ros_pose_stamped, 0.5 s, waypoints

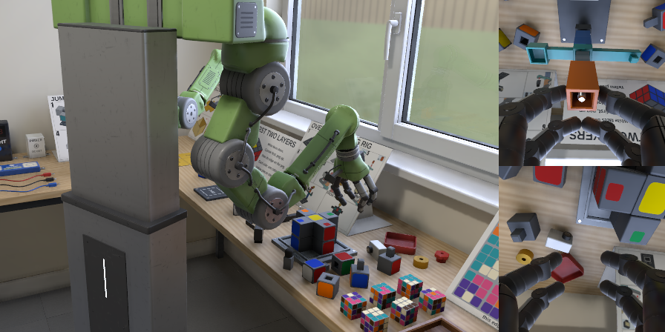R 448 -294 167, 33 -9 -94, 25 97 0, 40, tips 18 -28 147, 18 28 147, -18 28 147, -18 -28 146. L 669 270 247, 31 -15 -94, 43 90 0, 25, tips 18 20 147, 18 -21 146, -18 -8 142, -18 8 142. Base. Camera -777 -801 680, 78 55 -31, 59 -81 3
right_pose: {position: {x: 0.4482, y: -0.2939, z: 0.1669}, orientation: {x: 0.125, y: 0.977, z: -0.023, w: 0.171}}
right_gripper: {position: 0.0403}
right_thumb: {thumb_x: 0.0183, thumb_y: -0.0282, thumb_z: 0.1468}
right_index: {index_x: 0.0184, index_y: 0.0281, index_z: 0.1465}
right_middle: {middle_x: -0.0184, middle_y: 0.0279, middle_z: 0.1469}
right_ring: {ring_x: -0.0184, ring_y: -0.0281, ring_z: 0.1461}
left_pose: {position: {x: 0.6694, y: 0.2701, z: 0.2474}, orientation: {x: 0.215, y: 0.961, z: -0.040, w: 0.169}}
left_gripper: {position: 0.0250}
left_thumb: {thumb_x: 0.0184, thumb_y: 0.0204, thumb_z: 0.1467}
left_index: {index_x: 0.0184, index_y: -0.0206, index_z: 0.1462}
left_middle: {middle_x: -0.0184, middle_y: -0.0076, middle_z: 0.1424}
left_ring: {ring_x: -0.0184, ring_y: 0.0076, ring_z: 0.1424}
base: {forward: 0.0000, left: 0.0000, turn_left: 0.000}

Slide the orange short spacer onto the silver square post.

right_pose: {position: {x: 0.4484, y: -0.2938, z: 0.1669}, orientation: {x: 0.125, y: 0.977, z: -0.023, w: 0.172}}
right_gripper: {position: 0.0405}
right_index: {index_x: 0.0184, index_y: 0.0287, index_z: 0.1469}
right_middle: {middle_x: -0.0184, middle_y: 0.0285, middle_z: 0.1463}
right_ring: {ring_x: -0.0184, ring_y: -0.0286, ring_z: 0.1460}
left_pose: {position: {x: 0.6688, y: 0.2700, z: 0.2089}, orientation: {x: 0.214, y: 0.961, z: -0.040, w: 0.170}}
left_gripper: {position: 0.0100}
left_thumb: {thumb_x: 0.0184, thumb_y: 0.0111, thumb_z: 0.1435}
left_index: {index_x: 0.0184, index_y: -0.0078, index_z: 0.1423}
left_middle: {middle_x: -0.0184, middle_y: -0.0080, middle_z: 0.1423}
left_ring: {ring_x: -0.0184, ring_y: 0.0080, ring_z: 0.1423}
